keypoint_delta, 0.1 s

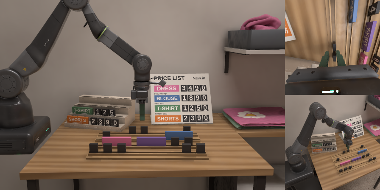R -5 335 1157, 0 100 0, 1 0 -100, 24. Base. Camera 1225, 0 20 98, 100 1 0

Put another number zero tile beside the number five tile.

R506514493504500499501499499 B500500500
